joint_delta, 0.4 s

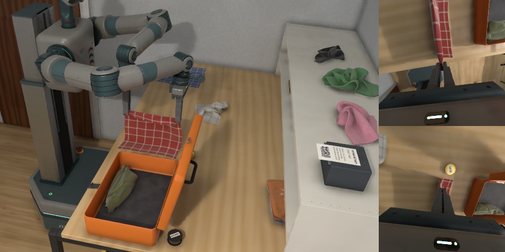R joints 108 38 -103 94 -79 92 -125, 640 -249 165, 0 -10 -100, -1 -100 10, 2. L joints 109 -13 -92 94 106 -78 105, 407 -246 165, 0 -9 -100, -1 -100 9, 10. Torso joints 590. Base. Camera 868 -1579 1068, -11 81 -57, 98 17 6

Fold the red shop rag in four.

R482480493503503462521498 L487524478544486505515495 T499 B500500500
